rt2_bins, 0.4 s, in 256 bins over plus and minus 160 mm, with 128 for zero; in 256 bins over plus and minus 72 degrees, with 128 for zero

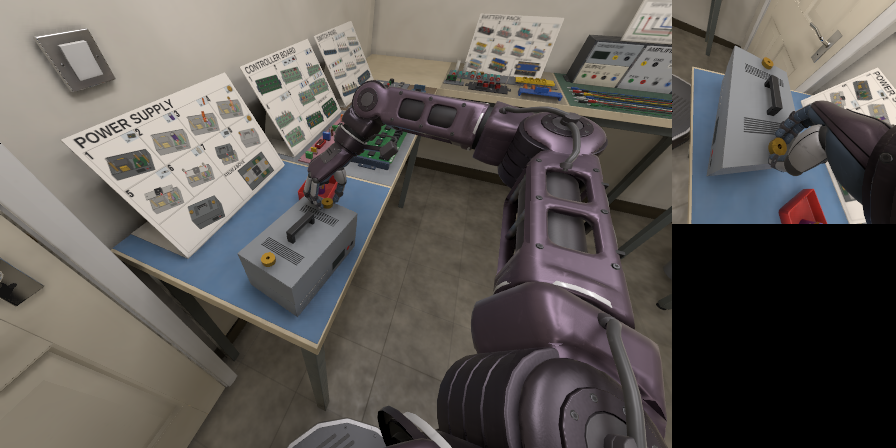R 483 -239 131, -1 0 -100, 16 99 0, 23, tips 12 21 104, 20 57 105, 4 57 105, -8 34 50, -18 33 45. Base. Head -31 46. Camera 120 -44 482, 60 -36 -72, -51 -86 0

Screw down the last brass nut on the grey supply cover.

0 128 128 128 128 128 161 179 128 128 128 128 128 128 129 128 128 128 128 131 129 127 130 128 128 128 128 128
